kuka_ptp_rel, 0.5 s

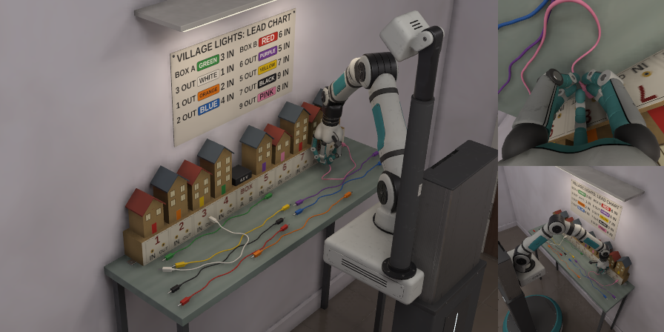R joints 34 38 93 3 47 -36, 558 -324 904, 6 0 -100, 100 0 6, 18, tips 0 -17 147, 15 -5 146, 11 13 147, -11 13 147, -15 -5 147. Torso joints 666. Base. Camera -800 1597 2229, 58 -64 -50, -74 -67 1

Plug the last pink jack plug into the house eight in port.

PTP_REL {A1 1.85, A2 -2.32, A3 5.74, A4 10.63, A5 -10.29, A6 -10.26}
GRIP(16.4)
SET_middle({middle_x -1.1, middle_y 0.5, middle_z -1.1})
SET_ring({ring_x 1.0, ring_y -0.3, ring_z -0.9})
